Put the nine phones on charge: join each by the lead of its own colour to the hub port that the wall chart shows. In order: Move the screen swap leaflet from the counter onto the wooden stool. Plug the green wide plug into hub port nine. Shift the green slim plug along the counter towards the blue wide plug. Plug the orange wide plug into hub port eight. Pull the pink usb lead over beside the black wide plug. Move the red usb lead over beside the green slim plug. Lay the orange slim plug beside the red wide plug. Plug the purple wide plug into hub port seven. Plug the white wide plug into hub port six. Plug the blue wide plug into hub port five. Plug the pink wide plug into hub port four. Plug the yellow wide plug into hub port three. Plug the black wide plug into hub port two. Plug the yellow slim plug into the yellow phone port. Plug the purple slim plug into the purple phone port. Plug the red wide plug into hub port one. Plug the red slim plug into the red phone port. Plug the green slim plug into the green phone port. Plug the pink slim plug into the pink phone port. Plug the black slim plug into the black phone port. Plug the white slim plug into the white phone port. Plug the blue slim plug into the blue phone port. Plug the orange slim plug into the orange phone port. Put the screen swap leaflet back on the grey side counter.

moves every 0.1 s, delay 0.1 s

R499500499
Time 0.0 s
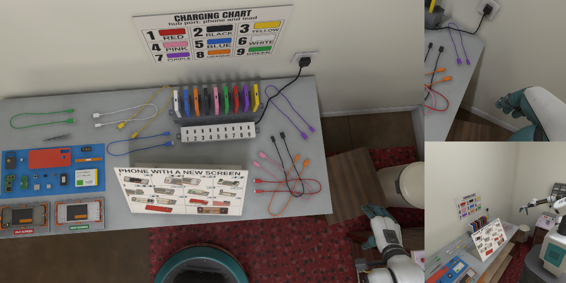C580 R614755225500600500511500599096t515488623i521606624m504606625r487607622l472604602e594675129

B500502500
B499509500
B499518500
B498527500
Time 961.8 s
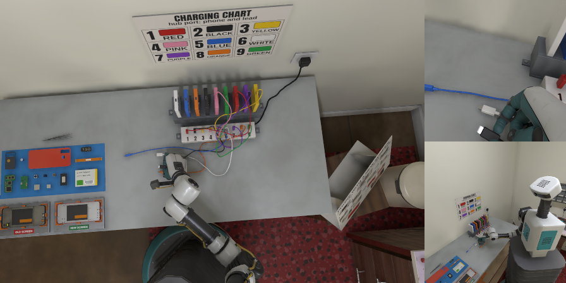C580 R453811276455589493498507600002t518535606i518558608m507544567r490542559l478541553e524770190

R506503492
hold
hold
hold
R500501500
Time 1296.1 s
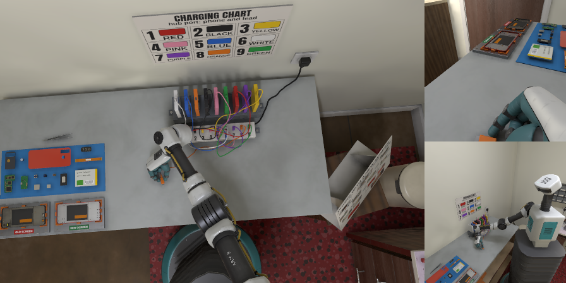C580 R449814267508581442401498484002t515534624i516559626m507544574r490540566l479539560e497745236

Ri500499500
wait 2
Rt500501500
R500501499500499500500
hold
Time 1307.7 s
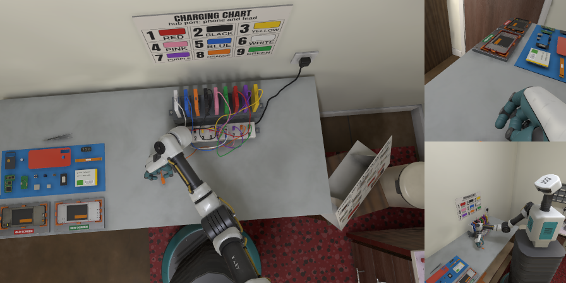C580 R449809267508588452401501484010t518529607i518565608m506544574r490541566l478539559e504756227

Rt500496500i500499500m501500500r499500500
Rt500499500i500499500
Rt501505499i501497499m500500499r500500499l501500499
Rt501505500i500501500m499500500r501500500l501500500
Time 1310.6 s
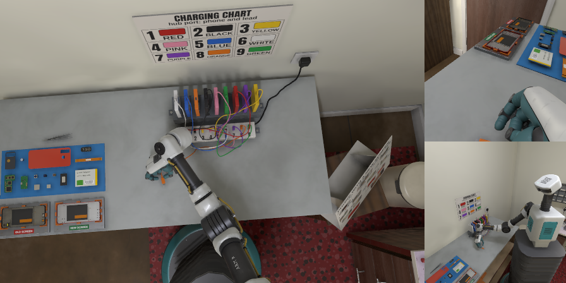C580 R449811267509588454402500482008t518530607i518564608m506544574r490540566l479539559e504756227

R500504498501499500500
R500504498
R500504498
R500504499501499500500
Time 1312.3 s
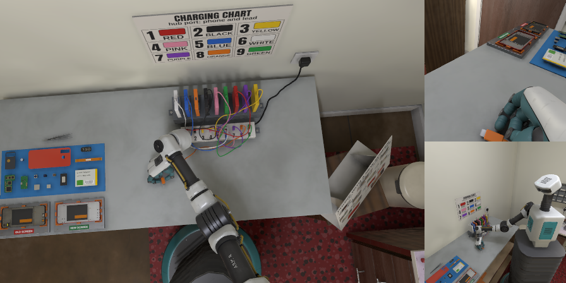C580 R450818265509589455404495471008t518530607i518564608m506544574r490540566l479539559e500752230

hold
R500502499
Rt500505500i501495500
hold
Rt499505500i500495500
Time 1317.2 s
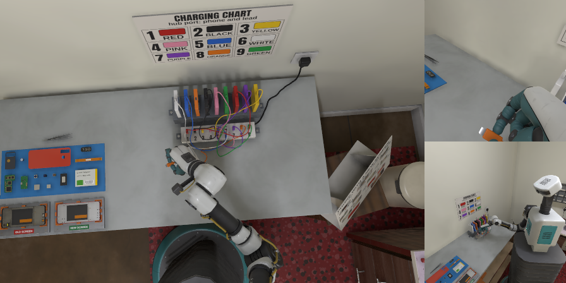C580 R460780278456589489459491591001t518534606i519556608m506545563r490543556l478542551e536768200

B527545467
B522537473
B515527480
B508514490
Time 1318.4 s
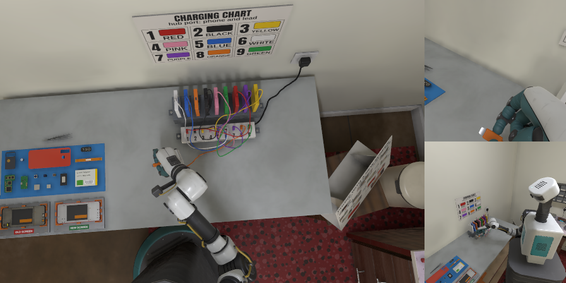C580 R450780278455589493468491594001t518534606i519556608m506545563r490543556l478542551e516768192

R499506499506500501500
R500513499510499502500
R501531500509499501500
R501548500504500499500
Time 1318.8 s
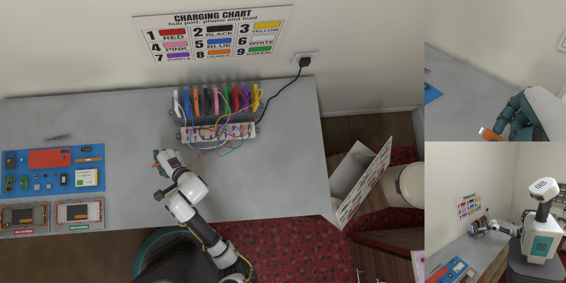C580 R450783278453588501467482593001t518534606i519557608m506545563r490543556l478542551e517769188

R498553499495501499500t501506496
R494547499489501499500t501507496i500496499
R488537497491501500500t501508495i501495498
R483531494t501509495i501494497
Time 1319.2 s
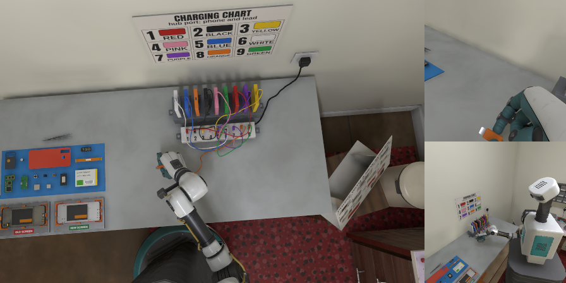C580 R449804278454589494468490594001t518535606i518557608m506545563r490543556l478542551e511771184

R483524493t501508495i501495497
R486518494500500499500t501505497i500498499
R492511497
hold
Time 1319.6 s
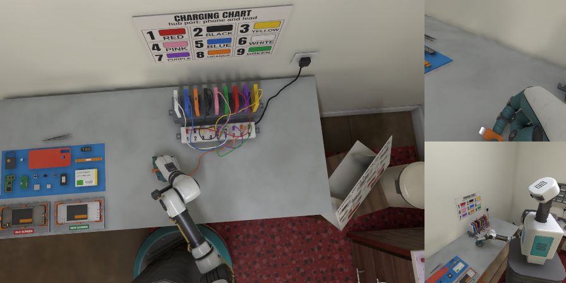C580 R443813275454589493468491594001t518535606i518557608m506545563r490543556l478542551e501774181

hold
hold
hold
R497504500504505496500
R494507501509511493500
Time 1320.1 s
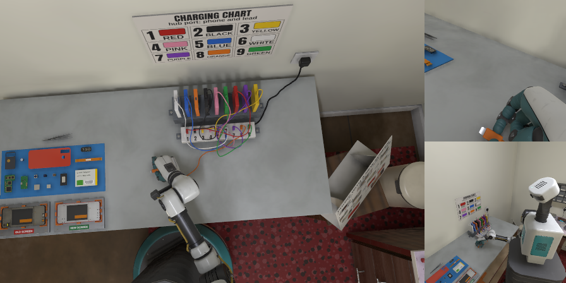C580 R443813275455589493468491594001t518535606i518557608m506545563r490543556l478542551e501774181

R492508499510512492500i500496499
R495505498507508495500t501506496i501495498
Rt501505497i500496498
Ri500497499
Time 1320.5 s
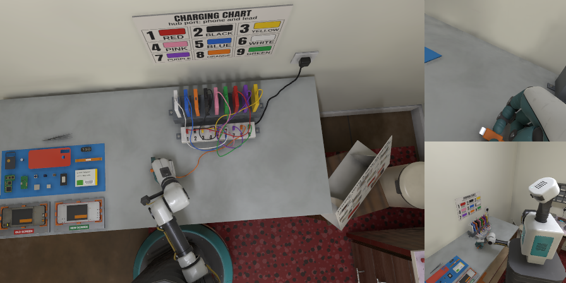C580 R441816276463593509480483597001t518535606i518557608m506545563r490543556l478542551e491775173

hold
hold
hold
R501497500497500505500
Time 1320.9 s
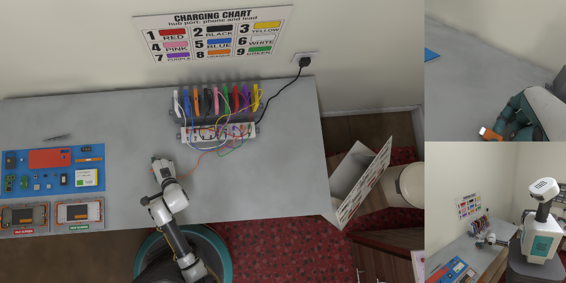C580 R441816276463592510481482597001t518535606i518557608m506545563r490543556l478542551e491775173

R504492500494500509500
R508487501494501510500
R511483501495501508500
R512480501496502504500
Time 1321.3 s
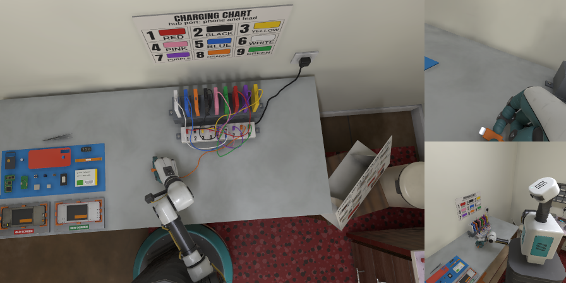C580 R443812276454589505483486598001t518535606i518557608m506545563r490543556l478542551e496775175

R514476501498503501500
R515473502498505499500
R516471503498506498500
R518470505499507498500
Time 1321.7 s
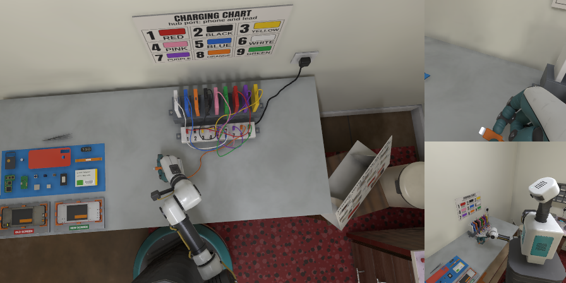C580 R449802277451587503488490599001t518535606i518557608m506545563r490543556l478542551e505774177

R521469506499507498500
R524468508499507497500
R525468510500507497500
R526469513500507498500
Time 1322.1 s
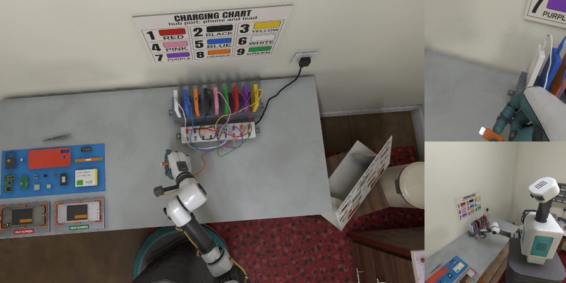C580 R458789279455589506498492600001t518535606i518557608m506545563r490543556l478542551e514771182

R527470515500506498500
R528472518500506498500
R527474520500507498500
R526477524500508497500
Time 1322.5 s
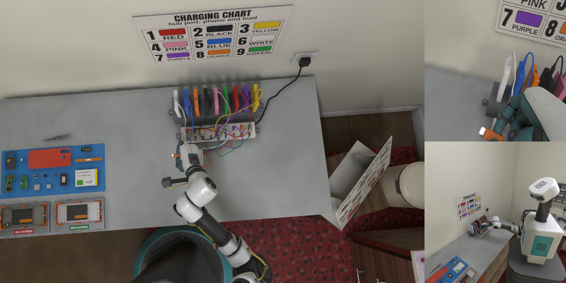C580 R470776286458590511507492599001t518535606i518557608m506545563r490543556l478542551e530762191

R524481527500508497500
R521486529500507498500
R518490529499507498500
R514492529499507498500
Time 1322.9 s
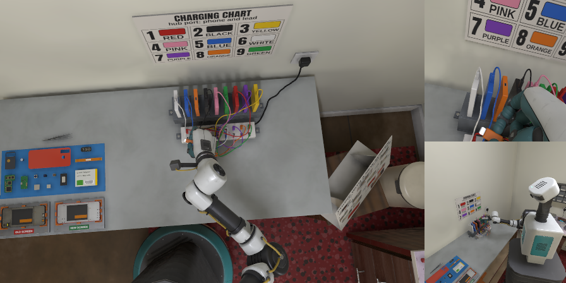C580 R481767297462591515518492598001t518535606i518557608m506545563r490543556l478542551e538752202

R510494528499506499500i501496498
R507497524499505499500t501504498
R505500519499504499500i500497498
R502500511
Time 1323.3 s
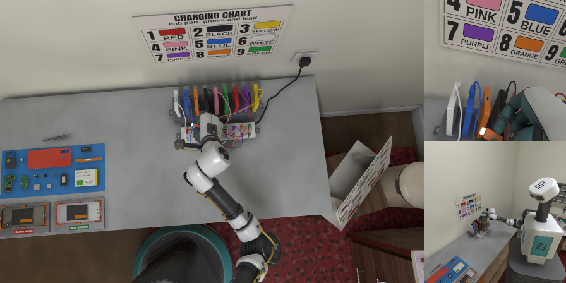C580 R486764309465592516526493596001t518535606i519557608m506545563r490543556l478542551e532752210

hold
hold
hold
R499504504501501499500
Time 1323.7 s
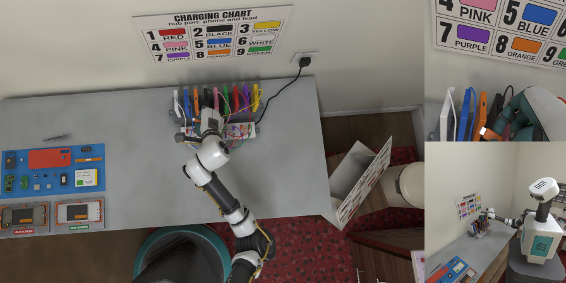C580 R487764312466593516528494596001t519535606i519557607m506545563r490543556l478542551e529752212

R499508510501502499500
R498510513500503500500
R498509514
R497510515501501500500
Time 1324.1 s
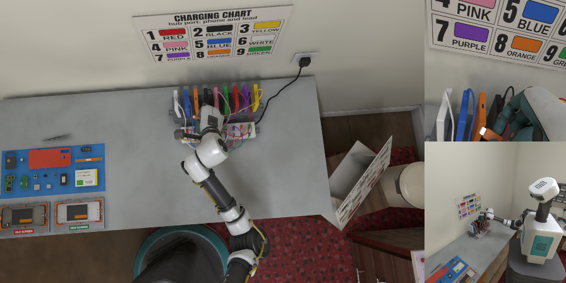C580 R487767315467593517530493595001t519535606i519557607m506545563r490543556l478542551e524754213

R497511516502501499500
R497510516502501499500
R497509515502501499500
R497509513502500499500
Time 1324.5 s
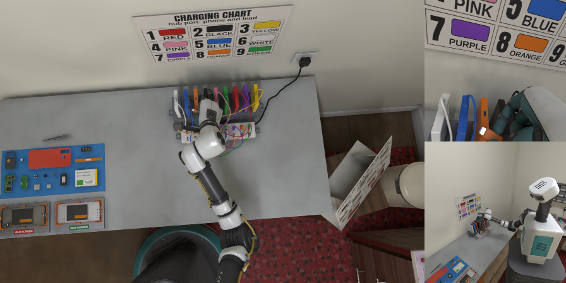C580 R486771322467593519532492595001t519535606i519557607m506545563r490543556l478542551e517756216

R496509509502500499500
R494507505501501500500
R491505502
R490504500501501500500
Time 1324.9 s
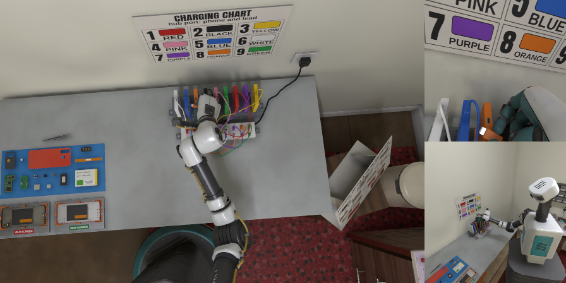C580 R485774327468592521532490594001t519535606i519557607m506545563r490543556l478542551e512756218

R491504500
R492503500500499500500
R494502500500497500500
R495502500500497500500
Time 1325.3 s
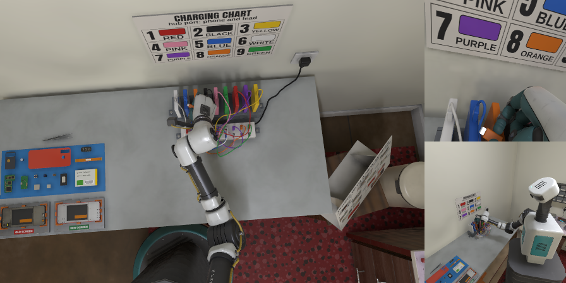C580 R481776327468592522532489594001t519535606i519557607m506545563r490543556l478542551e508757218

R496503500500497500500
R497503500
R498503500
hold
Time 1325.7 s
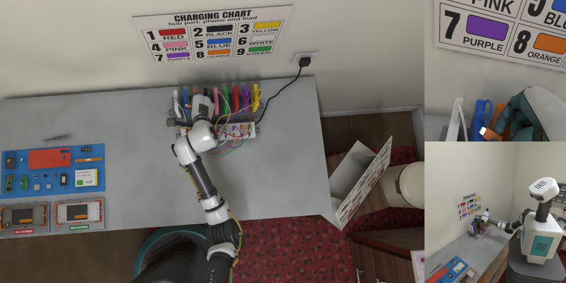C580 R480777328467592520528489595001t519535606i519557607m506545563r490543556l478542551e507757218

R499502499
hold
hold
hold
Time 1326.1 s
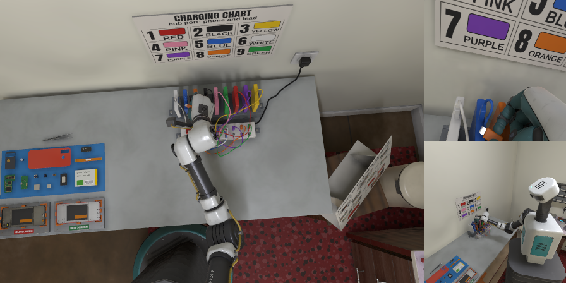C580 R480777328467592520528489595001t519535606i519557607m506545563r490543556l478542551e507757218

R499499499
R499498500501499499500
R499498501502498499500
R499500502503498499500
hold
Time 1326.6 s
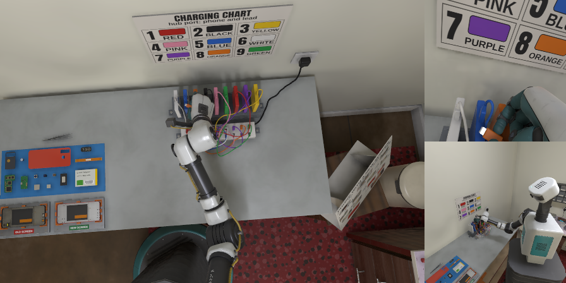C580 R480777328468592521527487596001t519535606i519557607m506545563r490543556l478542551e507757218

R499502500
hold
R499502499
hold
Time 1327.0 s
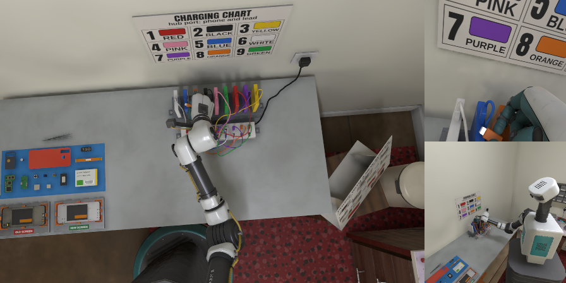C580 R480777329468592522526486596001t519535606i519557607m506545563r490543556l478542551e507757218

hold
hold
Rt500503498i500499500r500500501
R499500499500500501500t500502498m500500501l501500501
R499501499t500501499m500499503r500499503l501499502
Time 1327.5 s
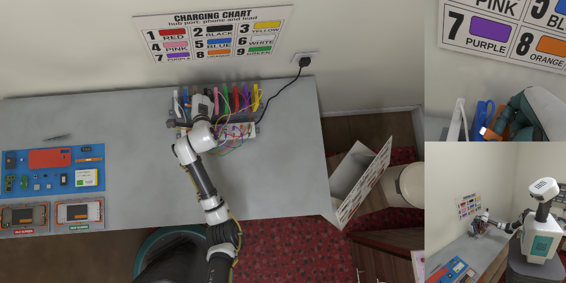C580 R480777329468592522526486596002t519534606i519557607m506545563r490543556l478542551e507757218

Ri500499500m500499504r500499503l501499503
hold
R500501500501500501500m500500502r500499502l500500502
R500502500
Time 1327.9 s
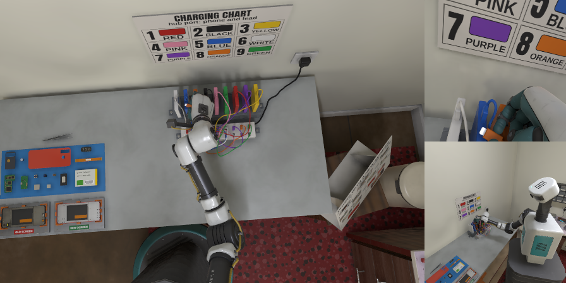C580 R480777329467592522526486596001t519534606i518557608m506544567r490542559l479540554e507757218

R500502499m500500501
R499502499500500501500m500500501
R499502499501500502500r500500501
R500503499501500503500m500500501l501499501
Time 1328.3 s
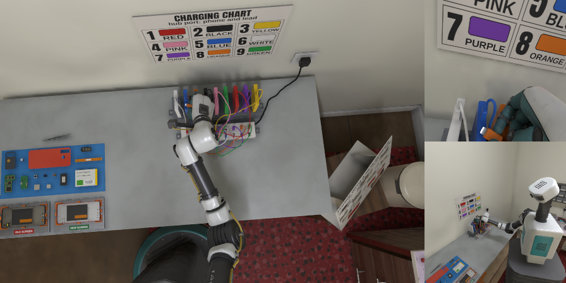C580 R480778329465591523527486595001t519534606i518558608m506544568r490541560l478541555e508758217

Rm500500501
R499502499500499502500
R499502499500499502500t499500500m500500501r500500501
Rm500500501
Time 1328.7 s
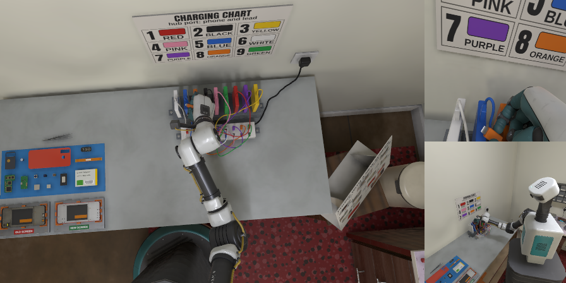C580 R480778329462589523526486596001t519535605i518558608m506544568r490541561l479540555e509758217

hold
Rm500500501l500500501
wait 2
Rt500503499i500496498
Rt500505498i501494497m500500498r500501498l500501498
